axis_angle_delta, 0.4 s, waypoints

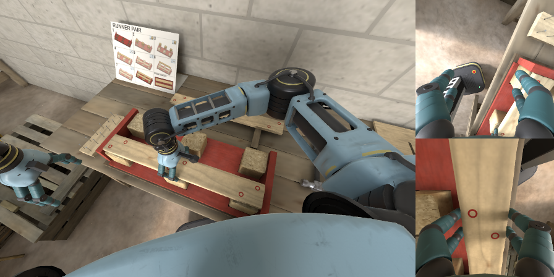R 344 44 86, -2 -2 -100, -83 56 1, 68, tips 19 -42 131, 19 42 131, -19 42 131, -19 -42 131. L 344 365 157, 0 0 -100, 96 -27 0, 103, tips 19 59 131, 19 -59 131, -19 -59 131, -19 59 131. Base. Head -13 57. Camera 121 -14 584, 52 -13 -84, -23 -97 0

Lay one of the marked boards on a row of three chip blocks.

right position: 0.0 0.0 -0.8; rotation: 0.77 -0.64 0.00 1.7; gripper: 5.3; thumb: 0.0 2.8 -0.5; index: 0.0 -4.3 -1.2; middle: 0.0 -4.3 -1.2; ring: 0.0 4.4 -1.2
left position: 0.0 0.0 0.0; rotation: 0.98 0.20 -0.08 0.1; gripper: 10.2; thumb: 0.0 0.1 0.0; index: 0.0 0.0 0.0; middle: 0.0 -0.1 0.0; ring: 0.0 0.0 0.0
base: 0.0 0.0 0.0
